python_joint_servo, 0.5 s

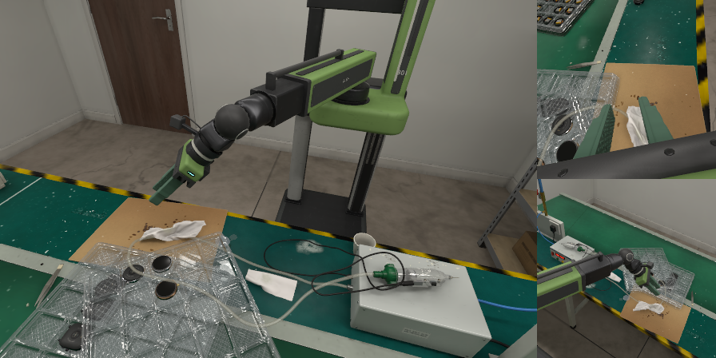R joints 23 99 -35 -60 -125, 686 -414 908, 26 -66 -70, -93 -37 0, 35. Torso joints 588. Camera 1139 -44 1346, -79 -18 -59, -25 97 4
arm.servo_j([0.407, 0.099, -0.619, -1.043, -2.187])
arm.gripper.move(0.035)
torso.move(0.588)

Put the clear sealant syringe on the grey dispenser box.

finish()
